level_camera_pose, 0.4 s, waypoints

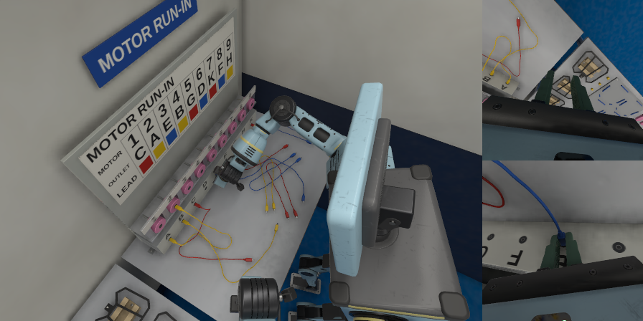R -106 1051 639, -30 83 46, -46 30 -84, 12. L 8 765 68, -10 100 0, -2 0 -100, 30. Base. Camera 1910, 0 83 57, 100 1 0
R473763410470583546454530416012 L502691267490600500498500400030 B500500500

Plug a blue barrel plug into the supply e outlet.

R473763410468582547454530417000 L501691267490600500498500400030
